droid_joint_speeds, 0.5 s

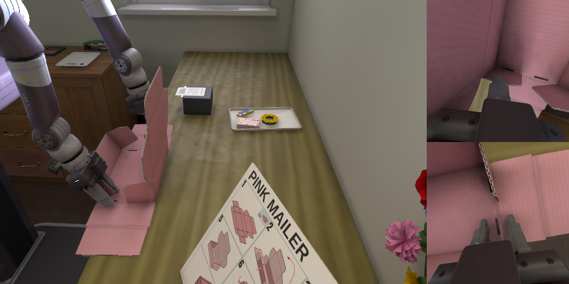R joints -4 33 59 89 2 -26 1, 432 -166 804, 43 2 -90, 3 -100 0, 35. L joints -14 42 30 86 -2 7 -72, 509 75 869, 26 -6 -96, -97 -4 -26, 0. Torso joints 762. Base. Camera 747 -734 1383, -5 82 -57, 100 6 -1

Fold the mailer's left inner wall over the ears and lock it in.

[0.01, 0.14, -0.13, -0.19, 0.00, 0.18, -0.01, 0.63, 0.00, 0.00, 0.00, 0.00, 0.00, 0.00, 0.00, 1.00, 0.000, 0.000, 0.000, 0.000]
